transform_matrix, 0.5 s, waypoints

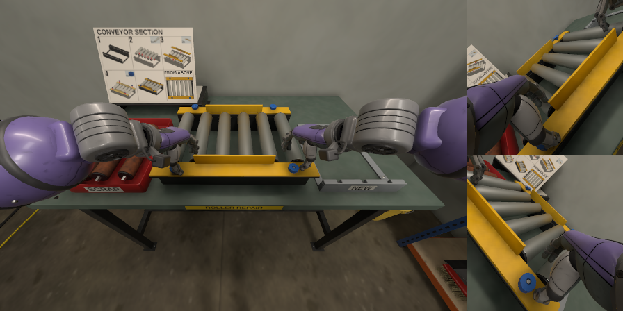R 487 -177 115, 8 3 -100, 94 34 9, 60, tips 12 11 124, 24 86 125, 6 86 125, -10 40 66. L 475 134 115, 9 -3 -100, -93 34 -9, 61, tips 18 -10 124, 23 -86 125, 6 -86 125, -10 -40 66. Base. Head 0 47. Camera 184 0 447, 68 0 -73, 0 -100 0
right matrix: -0.338 0.938 0.082 0.487 0.941 0.337 0.025 -0.177 -0.004 0.086 -0.996 0.115; gripper: 0.060; thumb: 0.012 0.011 0.124; index: 0.024 0.086 0.125; middle: 0.006 0.086 0.125; ring: -0.010 0.040 0.066
left matrix: -0.345 -0.935 0.087 0.475 -0.939 0.344 -0.026 0.134 -0.005 -0.091 -0.996 0.115; gripper: 0.061; thumb: 0.018 -0.010 0.124; index: 0.023 -0.086 0.125; middle: 0.006 -0.086 0.125; ring: -0.010 -0.040 0.066
base: 0.000 0.000 0.000
head: -0.001 0.821

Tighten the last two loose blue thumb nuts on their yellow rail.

right matrix: -0.339 0.937 0.081 0.466 0.941 0.338 0.024 -0.164 -0.004 0.084 -0.996 0.116; gripper: 0.064; thumb: 0.014 0.008 0.124; ring: -0.010 0.040 0.065
left matrix: -0.344 -0.935 0.082 0.467 -0.939 0.343 -0.026 0.158 -0.003 -0.086 -0.996 0.115; gripper: 0.064; thumb: 0.015 -0.007 0.124; middle: 0.006 -0.087 0.125
